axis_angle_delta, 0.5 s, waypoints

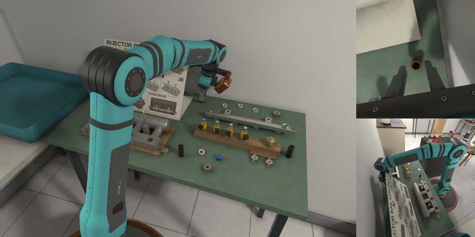R 732 265 36, -9 15 -98, 87 50 -1, 36. Camera 50 -420 671, 48 62 -62, 78 -63 -3

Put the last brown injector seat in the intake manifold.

position: 0.0 0.3 -1.2; rotation: -0.62 -0.77 -0.12 0.4
